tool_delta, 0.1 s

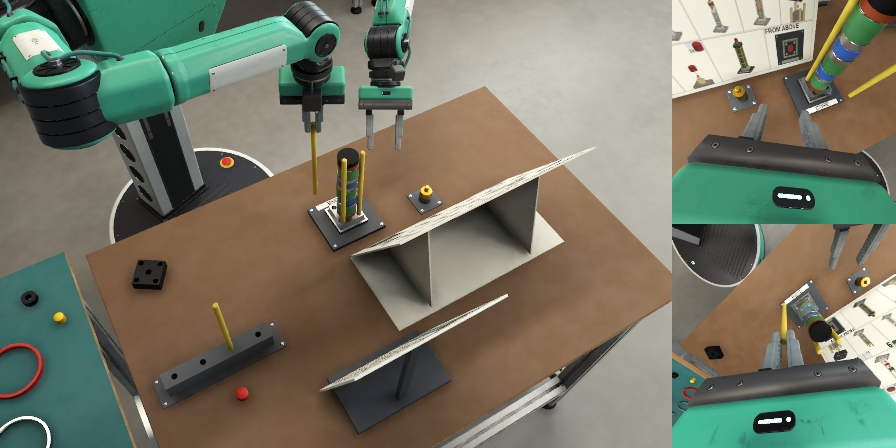R -40 809 766, -1 100 0, 100 1 3, 9. L 106 963 854, -1 70 -72, -100 0 1, 48. Camera 1080, 0 83 56, 100 0 0

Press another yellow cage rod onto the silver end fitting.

R514556502499500490492 L500500500
